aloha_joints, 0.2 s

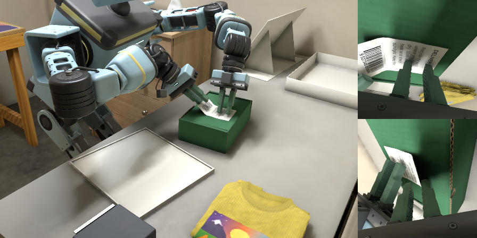R joints 127 46 -90 135 49 -69 0, 505 -94 110, 68 34 -65, -70 2 -72, 14. L joints 135 8 -102 72 118 -56 -34, 581 -95 93, 6 -51 -86, 100 -1 8, 19. Torso joints 340. Base. Camera 859 -1009 591, -37 79 -49, 90 44 3
[2.356, 0.138, -1.782, 1.265, 2.064, -0.980, -0.588, 0.17, 2.210, 0.808, -1.579, 2.351, 0.851, -1.200, 0.007, 0.13, 0.340, 0.000, 0.000, 0.000]

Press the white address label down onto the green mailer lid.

[2.360, 0.135, -1.793, 1.268, 2.062, -0.973, -0.586, 0.17, 2.238, 0.835, -1.557, 2.393, 0.913, -1.220, 0.003, 0.49, 0.339, 0.000, 0.000, 0.000]
